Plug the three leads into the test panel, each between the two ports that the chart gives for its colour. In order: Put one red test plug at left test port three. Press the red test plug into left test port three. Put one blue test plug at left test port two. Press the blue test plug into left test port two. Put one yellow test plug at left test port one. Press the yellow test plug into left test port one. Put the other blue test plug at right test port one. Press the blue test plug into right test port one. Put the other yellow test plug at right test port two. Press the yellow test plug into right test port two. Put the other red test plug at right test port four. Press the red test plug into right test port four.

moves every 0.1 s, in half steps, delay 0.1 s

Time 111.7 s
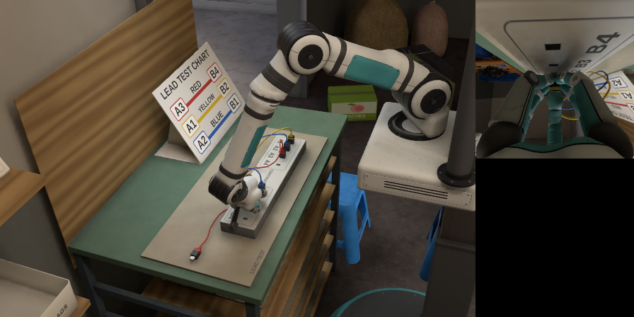C536 R492762566527568568470439573018t500486646i514495647m510513651r513483593l485496650e527632537

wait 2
Rm504506500l493497500
hold
Rm504506500l493497500
Rm503504499l494498500
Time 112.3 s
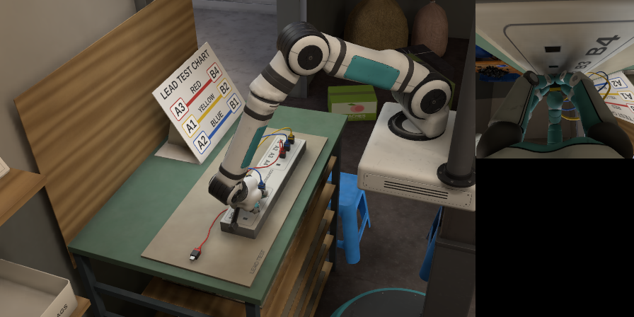C536 R492763566527568568470439573022t500486646i514495647m513517650r513483593l480494650e527632537

Rl497499499
Rm500501498l499500498
Rm500500498l500500498
Rl500500498
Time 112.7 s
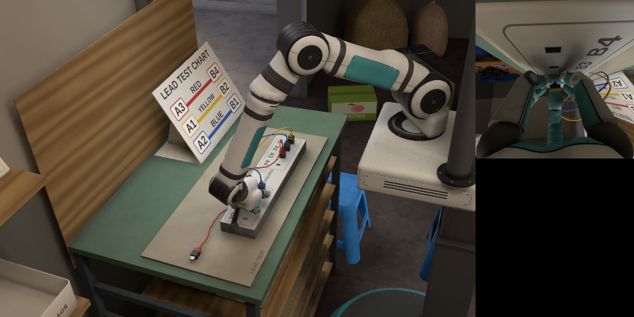C536 R492763566527569568470439574023t500486647i514495647m514519648r513483593l477493648e527632537

Rm500500499
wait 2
R503492499
R501484498
R501474498498500499500
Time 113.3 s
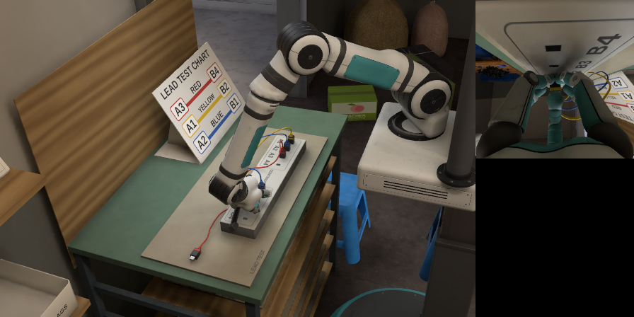C536 R492761566527569568470439574023t500486647i514495647m514519647r513483593l477493647e528631537

R502468501498500496500
R503466507
R504470509497500498500
R506482513
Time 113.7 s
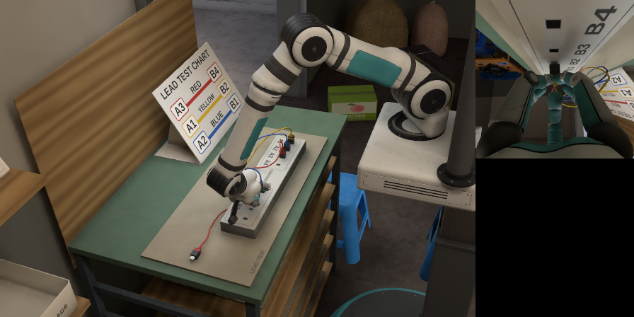C536 R492755567528569566469441575023t500486647i514495647m514519647r513483593l477493647e530626538

R508494514
R505502510
R503506502
R504510500i499501499
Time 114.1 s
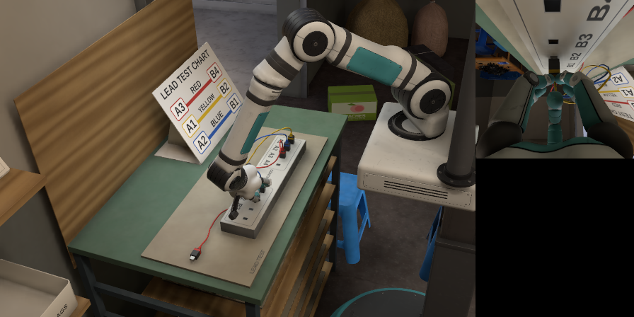C536 R493755568528570566469442575023t500487646i513496647m514519647r513483593l477493647e530626539

R504512500t500499501i499500500
R503514502t500496502i500498501
R503514502t500492504i501494502
R505516503t500488506i503490504
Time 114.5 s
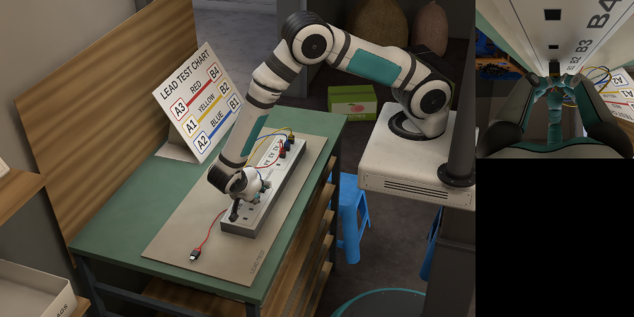C536 R493756568528570566469442575020t500491644i512500645m514519647r513483593l477493647e529627539

R507518504t500483507i505486504
R507516504t500480508i507484505
R506516506
hold
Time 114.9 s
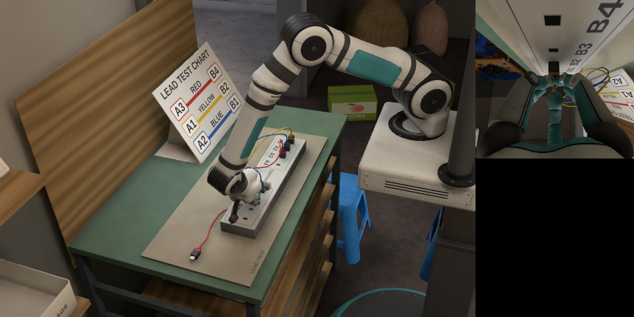C536 R493757568528570566469441575022t500489645i511497646m514519647r513483593l477493647e529628539

hold
R507520504
R507522504
R506524506t500496502i503498501
Rt500494503i505496502
Rt500491504i508492503
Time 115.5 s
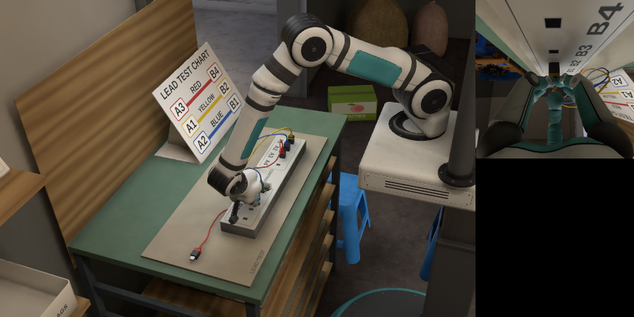C536 R493758567528570566469441575019t500493642i510501643m514519647r513483593l477493647e529629538

R506516509t500484508i512486506
Rt500478511i512483507
Rt500473512
hold
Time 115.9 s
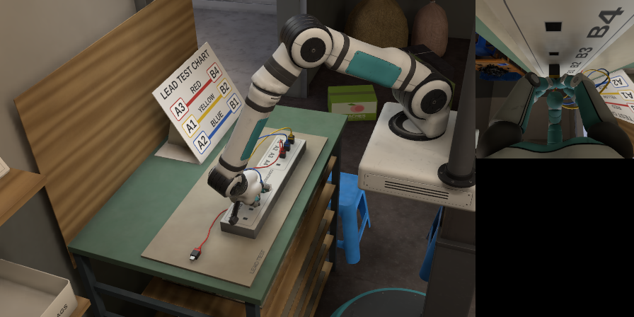C536 R493758567528570566469441575019t500492643i511499643m514519647r513483593l477493647e529628538

R506514509
R508510507
R506500501
R502488492
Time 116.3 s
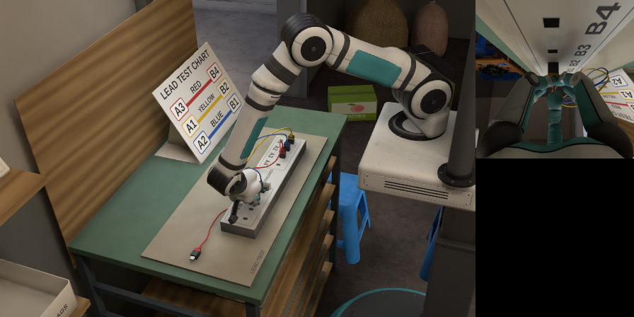C536 R492757568528570566469441575022t500487646i513494646m514519647r513483593l477493647e529628539

R495482478498500499500t500498501i501502502
R487480471495500501500t500510495
R478482468484500507500t500513495i494508498
R475488468474500512500i497503498
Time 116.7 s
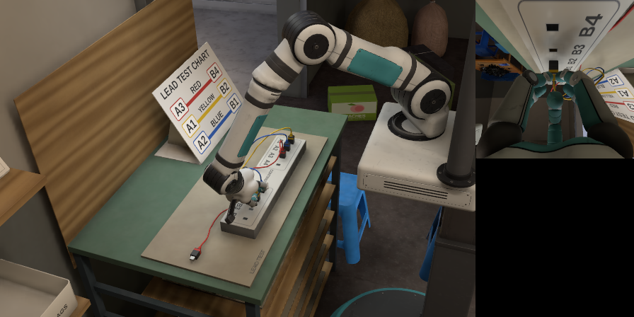C536 R489754561527574562470445578024t500485647i515495648m514519647r513483593l477493647e531625537

R471492471468500514500
R469496474466500514500
R469498474465500516500
R469498474465500516500
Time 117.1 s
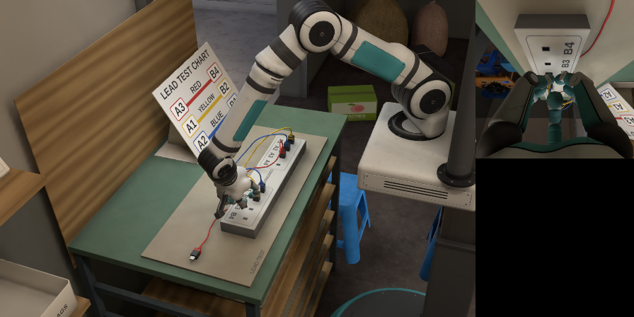C536 R482753554518589542474463589023t500486647i513496647m514519647r513483593l477493647e535619541

R469500474466500514500
R469502474466500514500
R468502476465500516500
R470500477465500516500
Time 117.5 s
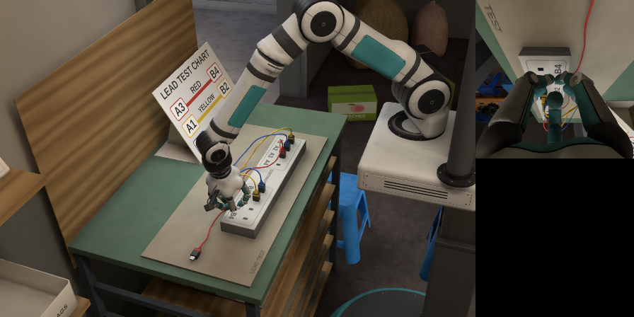C536 R474754548508598518477484596023t500486647i513496647m514519647r513483593l477493647e536616546

R470502477465500516500
R470504477465500516500
R470504477465500516500
R470506477466500514500
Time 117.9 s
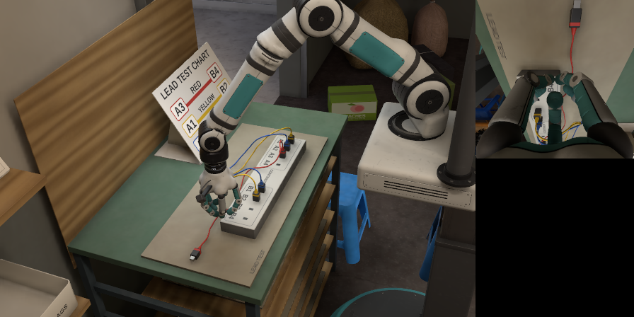C536 R467755542497600492478507597023t500486647i513496647m514519647r513483593l477493647e536616551

R470508477466500514500
R470510477465500516500
R471512478465500516500
R471516478465500516500
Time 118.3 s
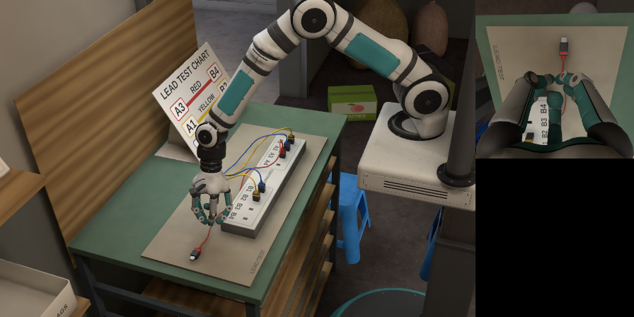C536 R459757536487594468476528593023t500486647i513496647m514519647r513483593l477493647e533620556

R473520479465500516500
R475524480465500516500
R482530484467500515500
R487532490470500515500
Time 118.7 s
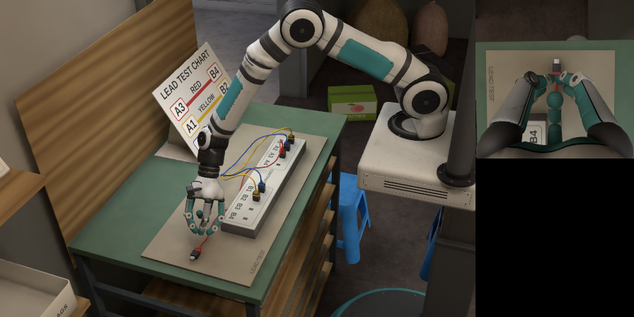C536 R453762531477581447472547584023t500486647i513496647m514519647r513483593l477493647e527628561

R494528494477500512500
R498520499486500508500
R503512499493500503500
R504506500
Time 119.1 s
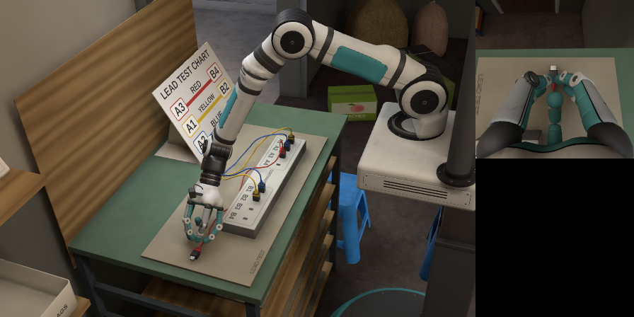C536 R452767530473573438469555578023t500486647i513496647m514519647r513483593l477493647e524635563

hold
hold
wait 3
R502502497
R501508491
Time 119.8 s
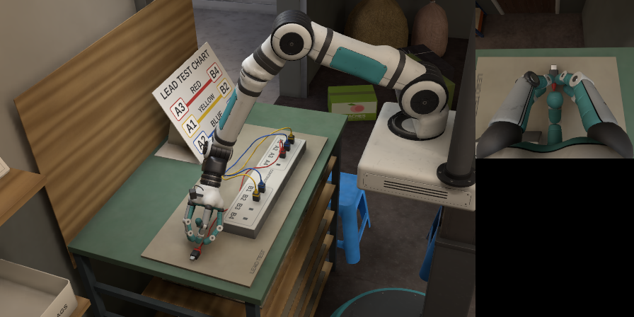C536 R452768530473573438470555578023t500486647i513496647m514519647r513483593l477493647e523636563

R498516485
R497520482
R498520485
R497518489
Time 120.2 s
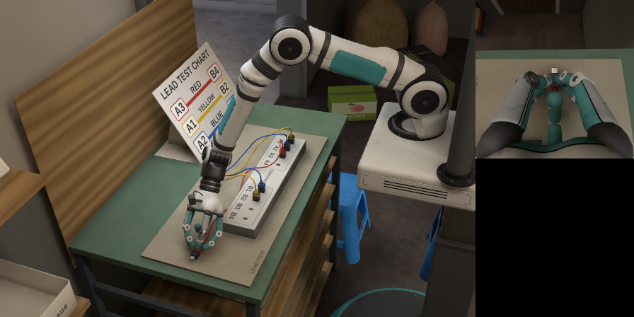C536 R451772526473573438469555578023t500486647i513496647m514519647r513483593l477493647e521639561

R501512494
R501506498
hold
Ri499500500
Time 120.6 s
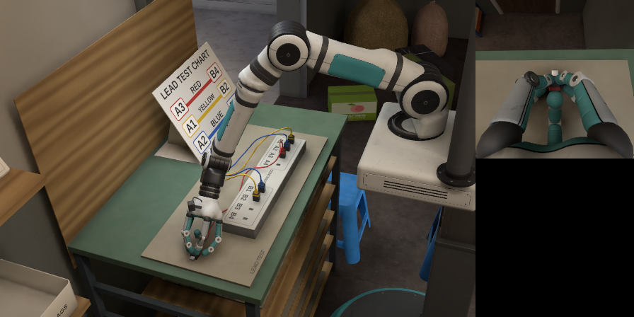C536 R450774525473573437469555578023t500486647i514495647m514519647r513483593l477493647e521641561

hold
Rt500500499i498500500
Ri500500499m495494500l507502500
Ri498501499
Rm495494500l507502500
Ri497502499m495494500l507502500
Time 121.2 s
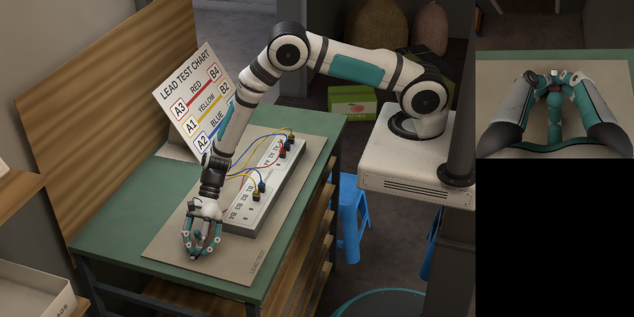C536 R450774525473573437469555578020t500486646i514495647m511515647r513483593l482494647e521641561

Ri496502498m495493499l507502499
Rt500500501i495503498l507502500
Ri495503497m494491497l507503499
Ri495503497m493491496
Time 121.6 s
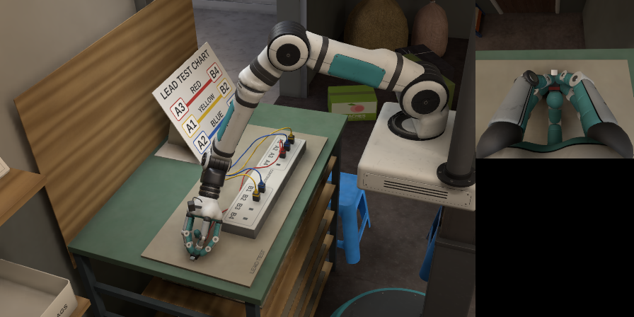C536 R450774526473573438469555578018t500486647i514496647m510512649r513483593l484494650e521641561

Ri495503497l510505497
R504500498m494493496l510506496
hold
hold
hold
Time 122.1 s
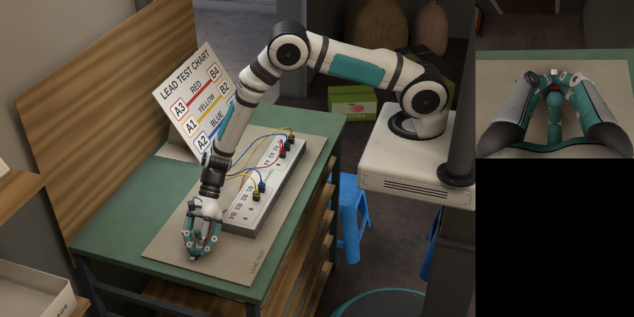C536 R450774525473573438470555578018t500486647i513497646m510512650r513483593l484494651e521641561

R505490499508502502500
R508474498516504508500
R512448503529508513500
R519432511542510516500i503497502
R528432524549512516500i506495503
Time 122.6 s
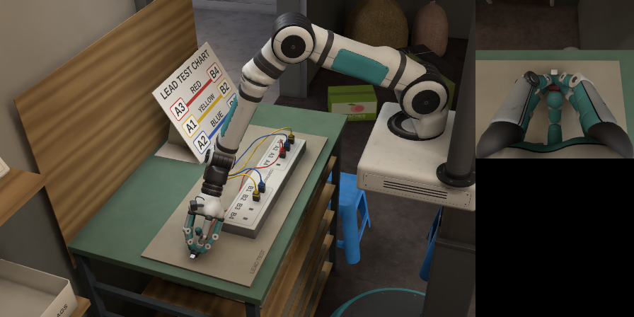C536 R452767526465580451470540587018t500486647i511497645m510512650r513483593l484494651e528626555

R532444536551512512500i507494504
R533462546551512505500i503497502
R533476550552514499500i499501499m492494496
R533486550551512493500i497503498l510505496
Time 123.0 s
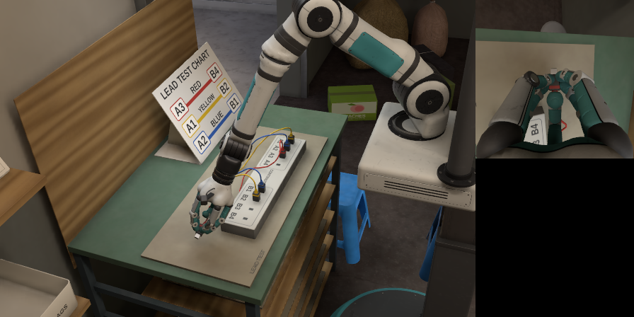C536 R458757535456589486476503597018t500486647i517492649m511511650r513483593l484494651e539614548

R532490547550512491500
R531492549549514485500
R527492549548514482500
R527494549544516478500
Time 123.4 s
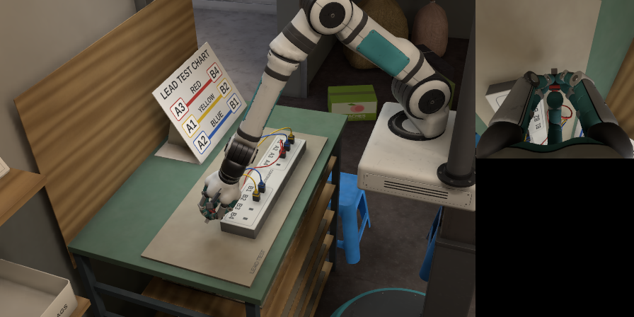C536 R464755547464591523484470594018t500486647i514495647m511511650r513483593l485494651e540613542

R529494545542518474500
R537492532539516467500
R547492512534514462500
R550494486529512459500
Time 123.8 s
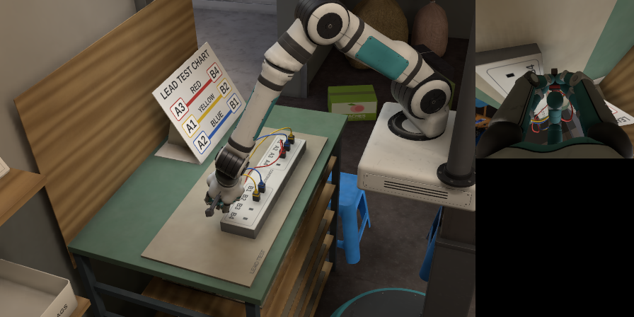C536 R471754555487585551484447583018t500486647i514495647m511511650r513483593l485494651e536618537

R547496465526510457500
R542502458523512455500
R536512461517512457500
R523520474510510468500
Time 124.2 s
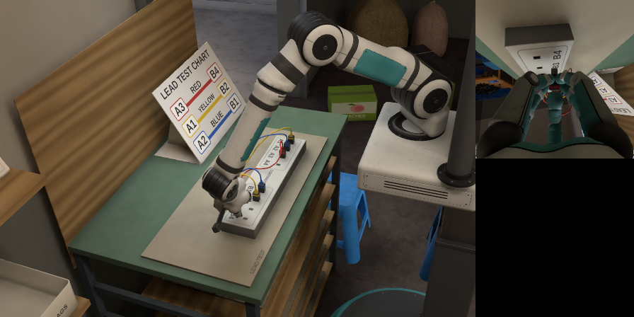C536 R481754549517573566472439575018t500486647i514495647m511511650r513483593l485494651e531630529

R512522488504508481500
R507516497501504491500
R504508500
hold
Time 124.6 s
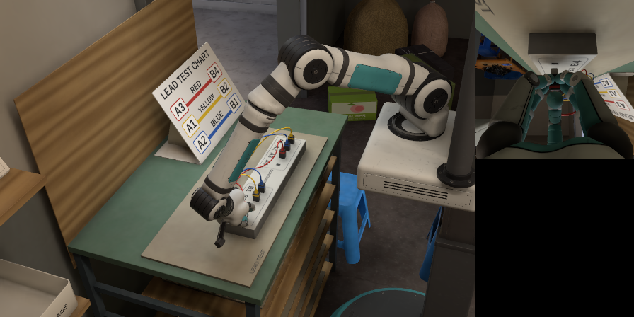C536 R484758546529568567468441574018t500486647i514495647m511511650r513483593l485494651e528636527

hold
hold
Ri499501500m491492494l509504495
hold
Rl509505495
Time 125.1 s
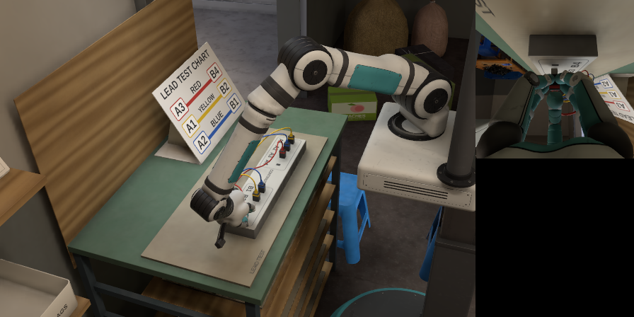C536 R484758546529568567468441574017t500486647i514495647m510511650r513483593l485493651e528637527

Ri499500499
hold
Ri499501499l510506495
hold
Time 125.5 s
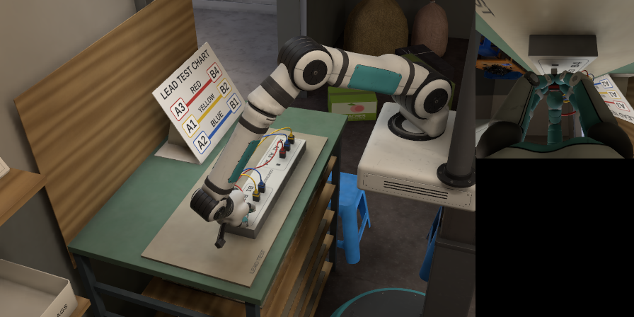C536 R484758546529568567468441574017t500486647i514496647m510511650r513483593l484493651e528637527

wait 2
R498500503499508502500
R497502505496514502500
R498504503496510502500
R502502501
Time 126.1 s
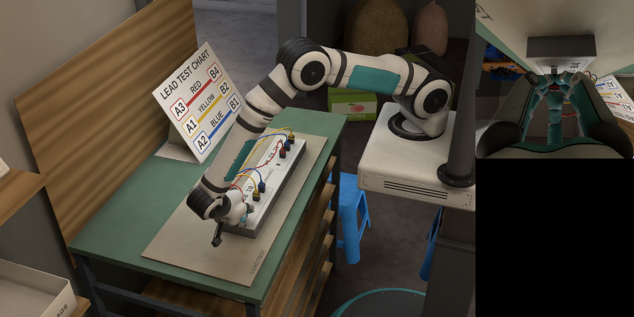C536 R483759546532570564473442577017t500486647i514496647m510511650r513483593l484493651e526638529

R503504499
R503504499
R502502501
R501500503
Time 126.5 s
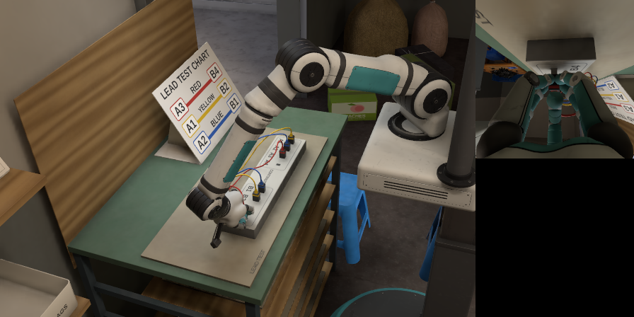C536 R483760546532570564473442577017t500486647i513496647m510511650r513483593l484493651e526638528

R503500502
R507502500
R504502500i500500501
R502504501
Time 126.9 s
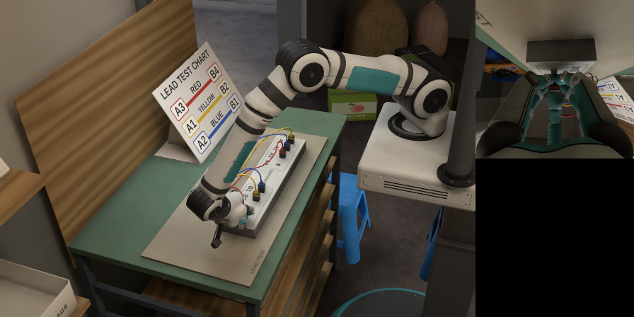C536 R483760546532570564473442577017t500486647i513496647m510511650r513483593l484494651e526639528

R502506501i500499501
R503508502i500499500
R503508502l511504495
R503508502i500500499m492491494
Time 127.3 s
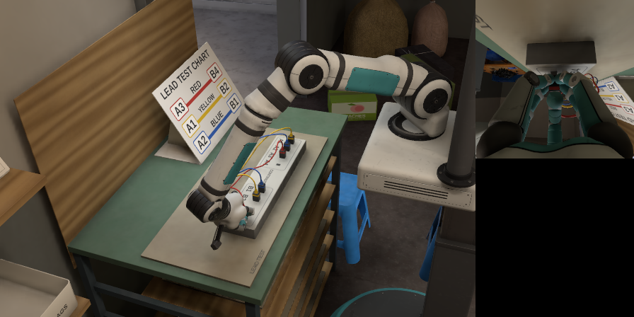C536 R483762546532570564473442577018t500486647i513495647m510512650r513483593l483495651e526640528

hold
hold
hold
Rm504506500l493497500
hold
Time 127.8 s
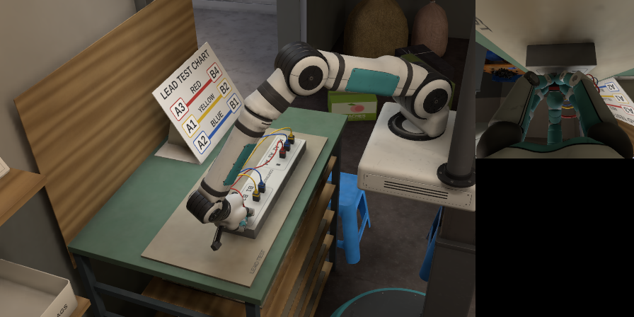C536 R483762546532570564473442577018t500486647i513495646m510512649r513483593l482495651e525640528

Rm504506500l493497500
Rm504506500l495498499
Rm503504499
Rm501502498l499500498
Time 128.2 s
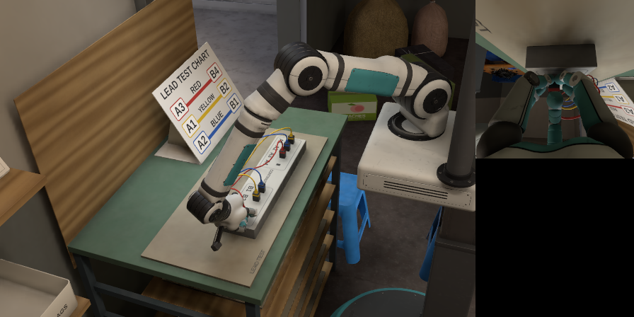C536 R483763546532570564473442577024t500486647i513495646m514519649r513483593l476492650e525640528

Rl500500498
Rl501500497
Rm500500499
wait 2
R503492499
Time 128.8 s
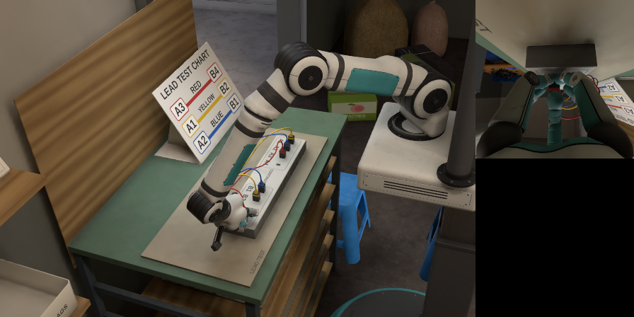C536 R483762546532570564473442577024t500486647i513495646m514519647r513483593l477492647e525640528

R504484498500498500500
R504476498500496500500
R504470500500494500500
R504468505500492500500
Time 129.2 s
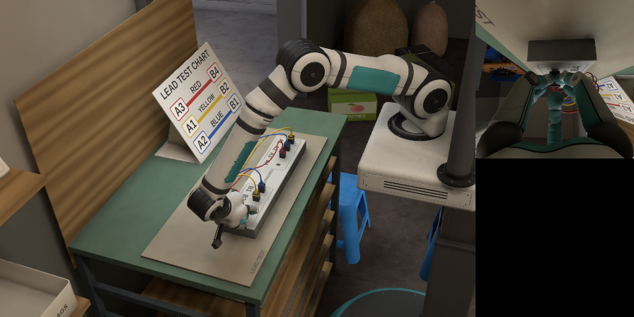C536 R483758546530570565471442576024t500486647i513495646m514519647r513483593l477492647e527636528

R506470509500494500500
R509482512500496500500
R508494514i500501500
R506502509
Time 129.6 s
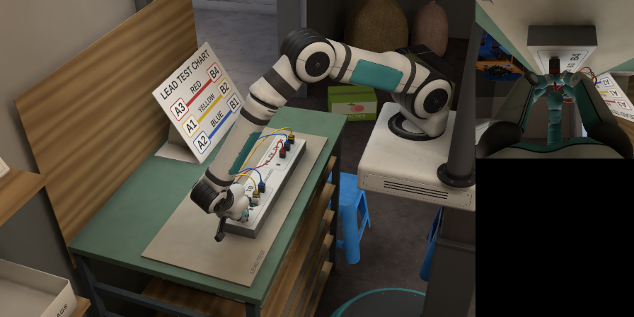C536 R484754548528570566469442575024t500486647i514495647m514519647r513483593l477492647e529632529

R503508502
R503510502
R503512502t500498500i499498500
R503514502t500494501i499495501
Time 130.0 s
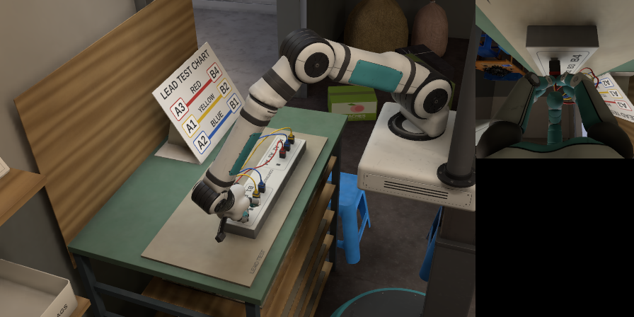C536 R484756548528570566469442575021t500490645i513499646m514519647r513483593l477492647e529633529

R503516502t500491503i500491502
R505516503t500487506i502487504
R507516504t500484508i505485505
R507516504t500484508i507485505
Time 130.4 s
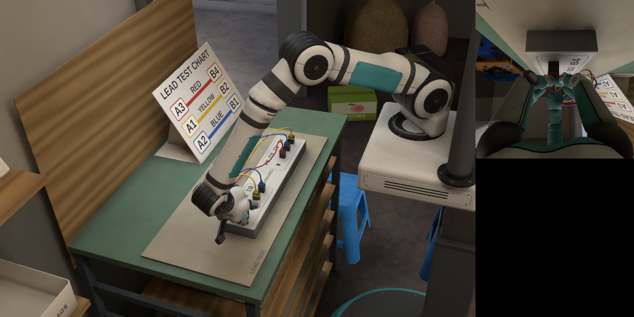C536 R484757548528570566469442575022t500488645i511497646m514519647r513483593l477492647e528635529

R507518504
hold
Rt500496502i505498501
Rt500495503i508497502
